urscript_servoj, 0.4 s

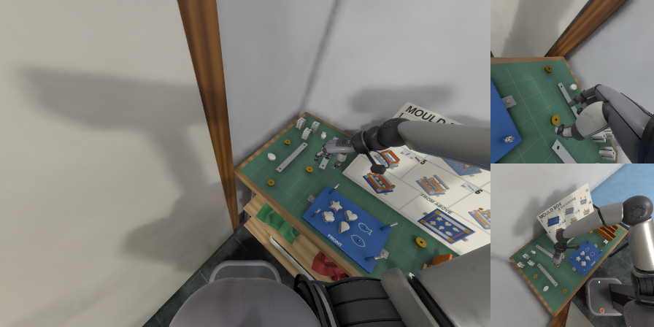R joints 159 48 -7 103 -5 -43 -87, 452 -275 893, -1 0 -100, 48 88 0, 26, tips 12 12 105, 13 66 105, 5 37 63, -8 34 56. Torso joints 687. Base. Head 0 54. Camera 128 -1 1349, 58 0 -82, 0 -100 0
servoj([2.7801, 0.8367, -0.1235, 1.7964, -0.0853, -0.7502, -1.5221])
rq_move(171)
set_thumb([0.012, 0.012, 0.105])
set_index([0.013, 0.066, 0.105])
set_middle([0.005, 0.037, 0.063])
set_ring([-0.008, 0.034, 0.056])
set_torso([0.687])
set_base([0.000, 0.000, 0.0000])
set_head([-0.0010, 0.9491])

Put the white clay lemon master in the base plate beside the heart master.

set_base([0.014, 0.006, 0.0000])
